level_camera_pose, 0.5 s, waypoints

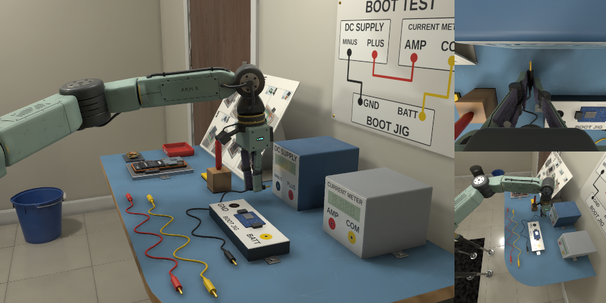R 63 362 987, 6 100 3, 36 0 -93, 11. Base. Camera 408, 0 27 96, 100 1 0
R516590497506600503536500407011 B500500500

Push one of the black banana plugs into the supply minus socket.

R517591498507600502536500407000
